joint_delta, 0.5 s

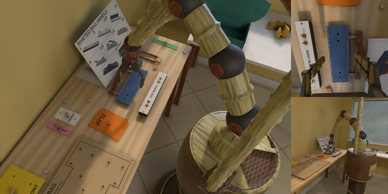R joints 0 40 10 101 0 29 67, 615 -1 58, 0 0 -100, 92 39 0, 104. Torso joints 266. Base. Camera -32 624 1172, 38 -45 -81, -69 -72 7

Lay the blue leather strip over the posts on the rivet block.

R501519509491499482500492 B500500500
